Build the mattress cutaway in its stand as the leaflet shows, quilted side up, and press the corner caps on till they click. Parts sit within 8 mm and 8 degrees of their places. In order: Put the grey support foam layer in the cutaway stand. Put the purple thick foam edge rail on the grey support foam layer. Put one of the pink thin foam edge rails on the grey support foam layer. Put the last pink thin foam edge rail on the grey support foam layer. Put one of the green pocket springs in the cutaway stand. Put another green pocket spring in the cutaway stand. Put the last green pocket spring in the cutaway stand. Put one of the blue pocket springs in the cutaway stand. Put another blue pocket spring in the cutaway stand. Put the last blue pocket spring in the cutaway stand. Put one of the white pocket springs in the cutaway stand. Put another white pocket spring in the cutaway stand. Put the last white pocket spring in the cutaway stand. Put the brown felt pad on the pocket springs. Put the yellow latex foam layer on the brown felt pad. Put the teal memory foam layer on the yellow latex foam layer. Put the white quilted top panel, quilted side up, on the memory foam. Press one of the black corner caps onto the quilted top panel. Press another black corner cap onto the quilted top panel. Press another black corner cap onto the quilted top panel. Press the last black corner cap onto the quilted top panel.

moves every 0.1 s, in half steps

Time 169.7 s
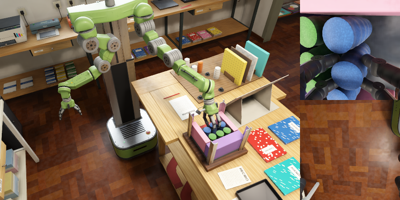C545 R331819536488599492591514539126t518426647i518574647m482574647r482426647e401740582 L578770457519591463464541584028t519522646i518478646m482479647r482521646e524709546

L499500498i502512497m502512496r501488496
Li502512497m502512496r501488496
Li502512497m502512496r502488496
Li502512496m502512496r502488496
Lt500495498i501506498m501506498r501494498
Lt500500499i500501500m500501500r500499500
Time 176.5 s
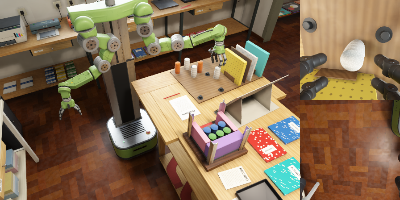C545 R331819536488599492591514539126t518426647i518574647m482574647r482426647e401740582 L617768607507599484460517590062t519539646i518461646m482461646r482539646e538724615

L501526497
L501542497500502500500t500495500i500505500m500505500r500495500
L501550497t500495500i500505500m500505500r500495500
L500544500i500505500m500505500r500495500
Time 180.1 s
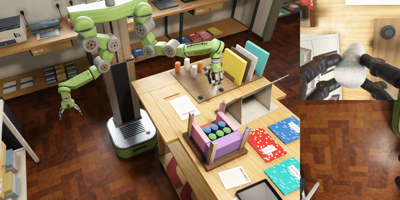C545 R331819536488599492591514539126t518426647i518574647m482574647r482426647e401740582 L593757536505597478462522590024t519521646i518480646m482481646r482521646e527718588

L456474404494500499500
L454474405494500499500
L454474405
L452474405494500499500
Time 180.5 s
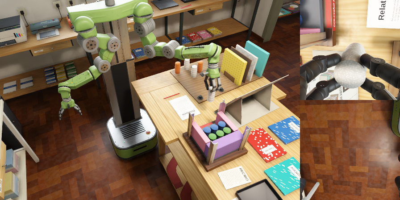C545 R331819536488599492591514539126t518426647i518574647m482574647r482426647e401740582 L585752515505597475462525589024t519521646i518480646m482481646r482521646e524714579

L452474405
L450474406493500497500
L451472407493500497500
L450474409493500497500
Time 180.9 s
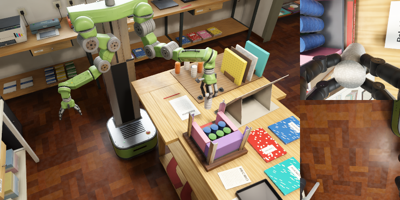C545 R331819536488599492591514539126t518426647i518574647m482574647r482426647e401740582 L575747495507596472462528588024t519521646i518480646m482481646r482521646e522710569

L448472407493500497500
L448472410493500497500
L451474415493498497500
L456478426493498497500
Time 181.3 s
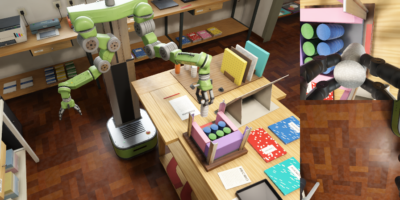C545 R331819536488599492591514539126t518426647i518574647m482574647r482426647e401740582 L565742477509595469461532587024t519521646i518480646m482481646r482521646e519704559

L468482447
L480488468
L491494487
hold
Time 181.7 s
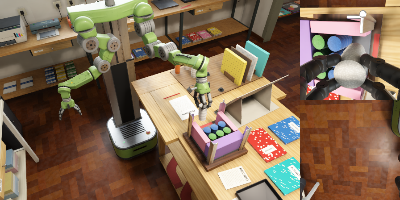C545 R331819536488599492591514539126t518426647i518574647m482574647r482426647e401740582 L562740470509594468462533586024t519521646i518480646m482481646r482521646e517701554

hold
hold
L499498503499500498500t499492497m501510496
hold
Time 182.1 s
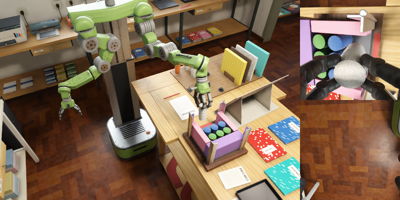C545 R331819536488599492591514539126t518426647i518574647m482574647r482426647e401740582 L562740470510594467462534586024t519521646i518480646m482481646r482521646e517701554

L498504501
L498514501
L498534501503500501500
L500558500504500502500
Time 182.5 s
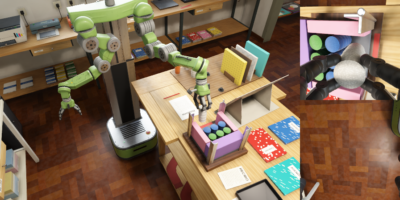C545 R331819536488599492591514539126t518426647i518574647m482574647r482426647e401740582 L562745470509594468462533586024t519521646i518480646m482481646r482521646e517703554

L502576499504500502500
L503586501506500501500
L501578497506500501500
L500562493
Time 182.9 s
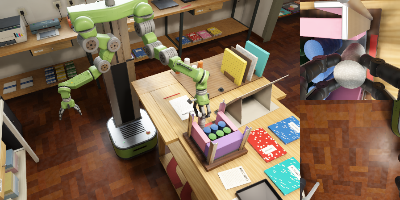C545 R331819536488599492591514539126t518426647i518574647m482574647r482426647e401740582 L562762469508596472461528588024t519521646i518480646m482481646r482521646e518709553

L498544487
L498530479500500500500
L497520478
L498510482
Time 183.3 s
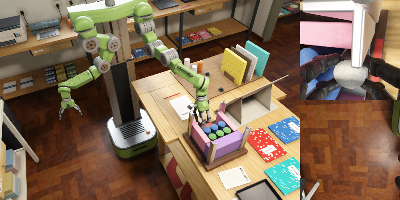C545 R331819536488599492591514539126t518426647i518574647m482574647r482426647e401740582 L562768465507596473461528588024t519521646i518480646m482481646r482521646e519709549

L496506491
hold
hold
hold
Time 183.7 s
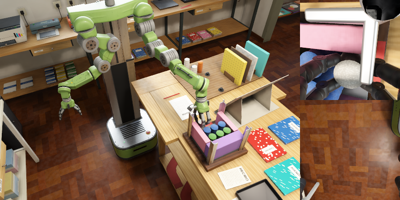C545 R331819536488599492591514539126t518426647i518574647m482574647r482426647e401740582 L562769464507596473461528588024t519521646i518480646m482481646r482521646e519709548

hold
hold
L499498503
L502498503
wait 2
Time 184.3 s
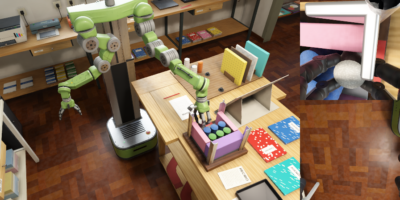C545 R331819536488599492591514539126t518426647i518574647m482574647r482426647e401740582 L562769464508596473461528588024t519521646i518480646m482481646r482521646e519709548

hold
Lt500494498i500509497m500508498r500489496
Lt500498499i500503499m500503499r500496499
Lt500501500i500499500m500499500r500501500
Lt500501500i500499500m500499500
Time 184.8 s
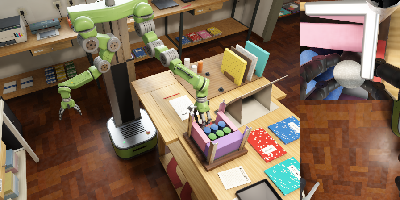C545 R331819536488599492591514539126t518426647i518574647m482574647r482426647e401740582 L562769464507596473461528588026t519522646i518479646m482480646r482522646e519709548

Lt500502500i500499500m500498500r500502500
Lt500502500i500498500m500498500r500502500
Lt500506500i500493500m500494500r500506500
Lm500494500
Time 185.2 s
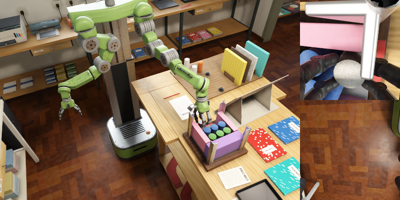C545 R331819536488599492591514539126t518426647i518574647m482574647r482426647e401740582 L562769464507596473461528588033t519525646i518476646m482477646r482525647e519709548

Lm500495500
hold
hold
hold
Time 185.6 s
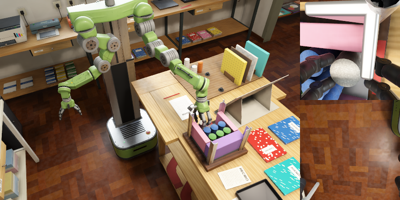C545 R331819536488599492591514539126t518426647i518574647m482574647r482426647e401740582 L562769464507596473461528588041t519528646i518471646m482472646r482529647e519709548

L498484504t499506500i500494500m500493500r500506500
L497472507t499511500i500489500m500489500r500510500
L498466511r500509500
L498470518
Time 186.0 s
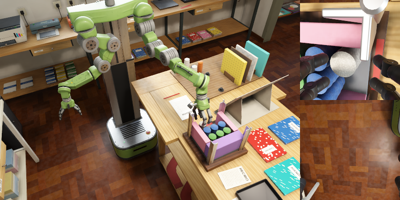C545 R331819536488599492591514539126t518426647i518574647m482574647r482426647e401740582 L562764465508596472461528588060t518538646i518462646m482462646r482538647e519708549

L503478539501502497500
L506490562
L511500587503500498500r500501500
L515502606503500498500
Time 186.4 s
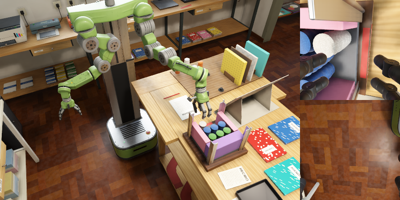C545 R331819536488599492591514539126t518426647i518574647m482574647r482426647e401740582 L564762476509596473462529588063t518539646i518461646m482461646r482539647e517713558

L516504615
L514504616503502498500
L516506615
L513508615506500498500
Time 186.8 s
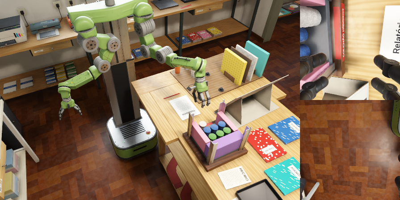C545 R331819536488599492591514539126t518426647i518574647m482574647r482426647e401740582 L567763499511596473464529589063t518539646i518461646m482461646r482539646e513721574

L513506615
L513506615506500498500
L514506616
L511506616506500498500
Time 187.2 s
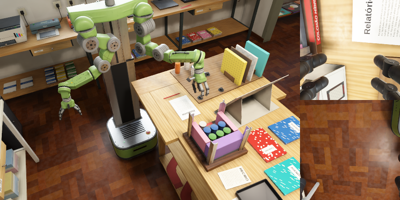C545 R331819536488599492591514539126t518426647i518574647m482574647r482426647e401740582 L570764525513596476464527589063t518539646i518461646m482461646r482539646e508725588

L511504616
L511504616504500499500
L510506617504500499500
L509506615506500498500
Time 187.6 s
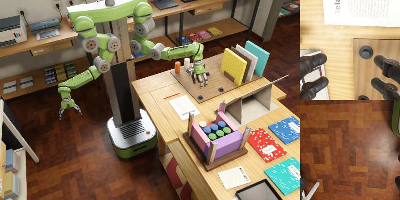C545 R331819536488599492591514539126t518426647i518574647m482574647r482426647e401740582 L572765549514596478464526590063t518539646i518461646m482461646r482539646e502731600

L507506616505500497500
L507504616505498497500
L505504618
L505504618506500498500
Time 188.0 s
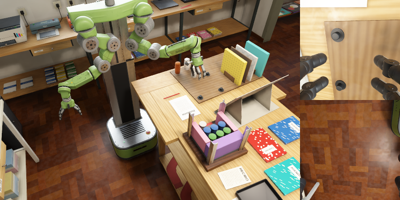C545 R331819536488599492591514539126t518426647i518574647m482574647r482426647e401740582 L573766570516597480464525590063t518539646i518461646m482461646r482539646e497735608

L504504616505500497500
L503504614505498497500
L501504615505498497500
L501504615505498497500
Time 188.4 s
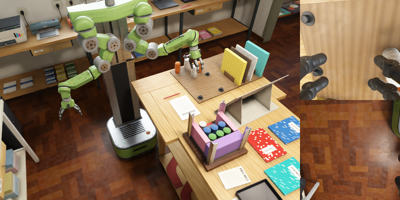C545 R331819536488599492591514539126t518426647i518574647m482574647r482426647e401740582 L574766596519597482464524590063t518539646i518461646m482461646r482539646e492737612

L500506609
L499506598504500495500
L499506573
L498504547502498496500
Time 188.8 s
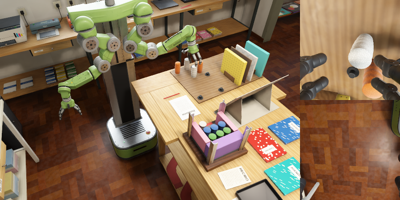C545 R331819536488599492591514539126t518426647i518574647m482574647r482426647e401740582 L574768614522596483465524591063t518539646i518461646m482461646r482539646e491738615

L499502523
hold
hold
hold
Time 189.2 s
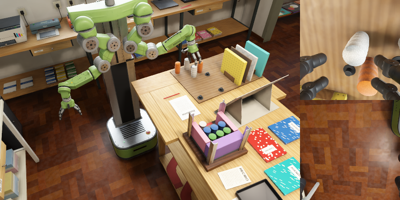C545 R331819536488599492591514539126t518426647i518574647m482574647r482426647e401740582 L574768615523596484464523590063t518539646i518461646m482461646r482539646e490739615

hold
hold
L499500498
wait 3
L500506500501500504500t500495500i500505500m500505500r500495500
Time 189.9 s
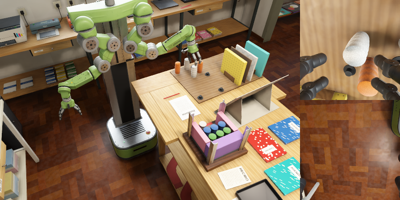C545 R331819536488599492591514539126t518426647i518574647m482574647r482426647e401740582 L574768615522596484464523590063t518539646i518461646m482461646r482539646e490739615

L500514500501500509500
L502524499501500516500t500495500i500505500m500505500r500495500e525502505
L502534499500500522500t500496500i500505500m500505500r500495500e535506505
Re500500500 L502540499501500519500t500496500i500505500m500505500r500495500e531514503
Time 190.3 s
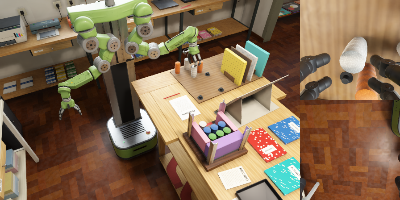C545 R331819536488599492591514539126t518426647i518574647m482574647r482426647e401740582 L574773615512598485462519590051t518533646i518466646m482467646r482534647e495739615

Re500496500 L502538499501500512500t500496500i500505500m500504500r500495500e518516502
L500532500499500506500t500496500i500505500m500505500r500495500
L497522499t500496500i500505500m500504500r500495500
L497512499t500496500i500505500m500504500r500495500
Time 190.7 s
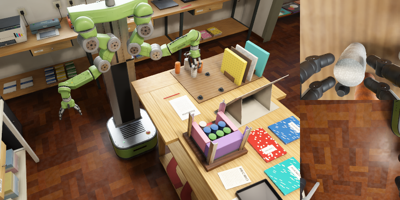C545 R331819536488599492591514539126t518426647i518574647m482574647r482426647e401740582 L574780615506599484461517590040t518528646i518472646m482472646r482528647e497742616

Lt500496500i500505500m500504500r500495500
Lt500496500i500505500m500504500r500495500
Lt500496500i500505500m500504500r500495500
Lt500496500i500505500m500504500r500495500
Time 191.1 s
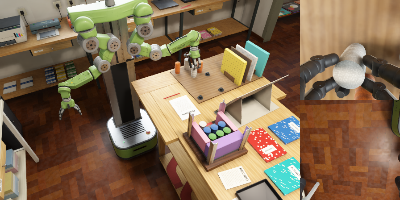C545 R331819536488599492591514539126t518426647i518574647m482574647r482426647e401740582 L574780615507599484461517590029t518523646i518478647m482477646r482522647e497742616

Lt500496501i500499500m500504501r500500499
Lt501500500i500502499m500501500r500498499
L498500501t500497499i500508498m500506498r500492498
Lt500494497i500514496m500511496r500487496
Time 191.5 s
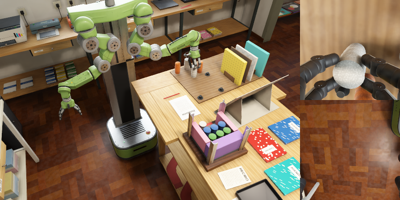C545 R331819536488599492591514539126t518426647i518574647m482574647r482426647e401740582 L574780615507599484461517590027t519522646i518478646m482478647r482521646e497742616

Lt500492497i500515495m500513495r500485495
L500498500i500513496m500512496
L500488500r500486496
L499476496
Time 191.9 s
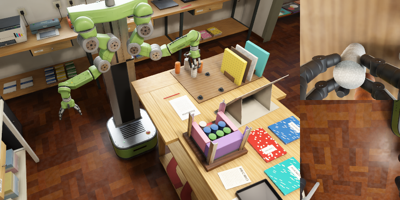C545 R331819536488599492591514539126t518426647i518574647m482574647r482426647e401740582 L574780615507599484461517590025t519521646i518480646m482480646r482521646e497742616

L499468484
Re500498500 L502464467e505492494
L503464440499502498500e509494489
Re501504502 L506464416e511492485
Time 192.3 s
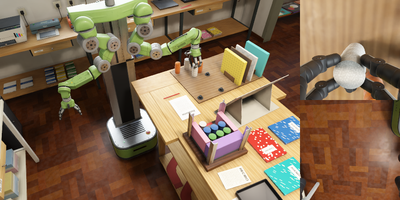C545 R331819536488599492591514539126t518426647i518574647m482574647r482426647e401739582 L575773608507598484461517591025t519521646i518480646m482480646r482521646e499739614

L504466400e511488480
L504468396497500499500e517490479
L503466394496502498500e519490475
L501468395e522488473
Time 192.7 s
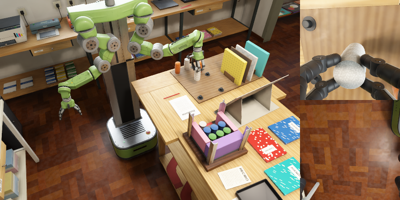C545 R331819536488599492591514539126t518426647i518574647m482574647r482426647e401740582 L576767590508598484462518591025t519521646i518480646m482480646r482521646e502737610

L500468393e525484469
L499468392496500498500
L498470395
L498470395494500499500
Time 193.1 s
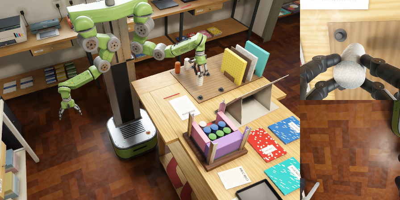C545 R331819536488599492591514539126t518426647i518574647m482574647r482426647e401740582 L576761567509598483463519591025t519521646i518480646m482480646r482521646e507733602

L498470395
L497470393496502498500
L497470393495502496500
L498470395495500496500
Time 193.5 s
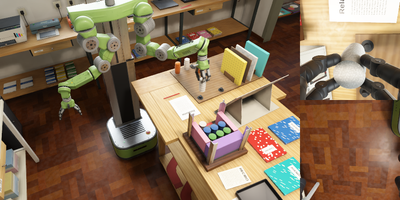C545 R331819536488599492591514539126t518426647i518574647m482574647r482426647e401740582 L576754542509598481463521591025t519521646i518480646m482480646r482521646e513728592

L498470395493500497500
L495470394493500497500
L495470394495500496500
L497472396495498496500
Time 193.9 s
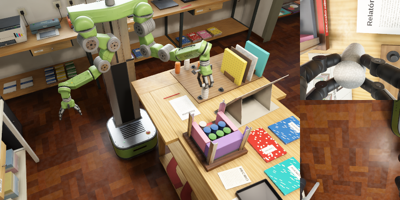C545 R331819536488599492591514539126t518426647i518574647m482574647r482426647e401740582 L576749520510597478463524590025t519521646i518480646m482480646r482521646e518722580

L498472395495498496500e520474433
Re500502500 L500474393495500496500e520474430
L501476392494500495500
L505478395494498495500
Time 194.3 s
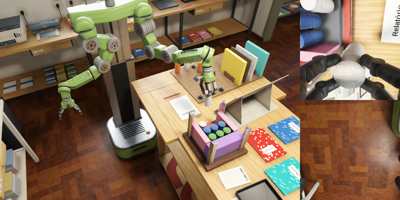C545 R331819536488599492591514539126t518426647i518574647m482574647r482426647e401740582 L576744497512596477463526589025t519521646i518480646m482480646r482521646e522715566

L510484401494498495500
L512488412495498493500
L512494436
L510496462497500495500
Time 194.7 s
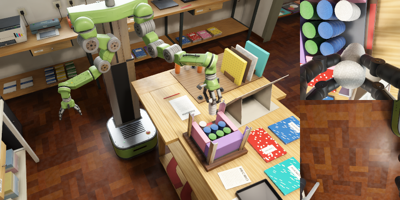C545 R331819536488599492591514539126t518426647i518574647m482574647r482426647e401740582 L578741479515596475463528588024t519521646i518480646m482480646r482521646e525705554

L504498485i501512496m501511496r501486495
L502498499496500498500i501512496m501511496r501486495
Li501512496m501510496r501486495
Li501512496m501510497r501486495
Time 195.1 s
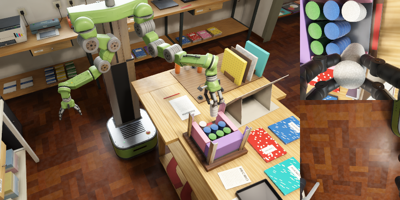C545 R331819536488599492591514539126t518426647i518574647m482574647r482426647e401740582 L578741476516595474463530588024t519521646i518480646m482480646r482521646e525705553

hold
Li501512496m501510497r501486495
L499504503i501512496m501511496r501486495
L499514503i501512496m501511496r501486495
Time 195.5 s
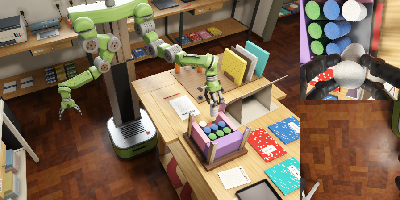C545 R331819536488599492591514539126t518426647i518574647m482574647r482426647e401740582 L579742476516595474463531588024t519521646i518480646m482480646r482521646e525705553

L499534503i501512496m501511496r501486495
L499556503503500501500i501512496m501510497r501486495
L499574503i501512496m501510497r501486495
L498584501503498501500i501512496m501510497r501486495
